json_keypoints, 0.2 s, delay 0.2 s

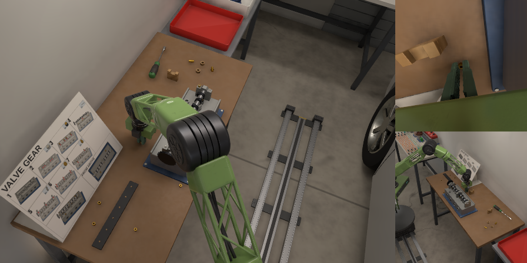R 962 73 2, 0 0 -100, -75 -66 0, 9. Base. Camera 194 300 1205, 50 -31 -81, -40 -91 11
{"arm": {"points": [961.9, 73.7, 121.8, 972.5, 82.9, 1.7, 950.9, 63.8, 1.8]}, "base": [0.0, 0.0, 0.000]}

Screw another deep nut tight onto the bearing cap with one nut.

{"arm": {"points": [962.2, 72.7, 133.8, 969.5, 79.0, 13.8, 954.5, 65.8, 13.8]}}
